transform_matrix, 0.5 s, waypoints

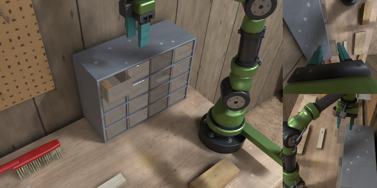R 235 -208 401, 0 0 -100, 0 100 0, 48. Camera 632 346 829, -43 -58 -69, -81 59 1
matrix: -1.000 0.000 -0.002 0.235 0.000 1.000 0.001 -0.208 0.002 0.001 -1.000 0.401; gripper: 0.048

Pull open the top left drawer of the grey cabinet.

matrix: -1.000 0.000 0.001 0.308 0.000 1.000 0.001 -0.173 -0.001 0.001 -1.000 0.335
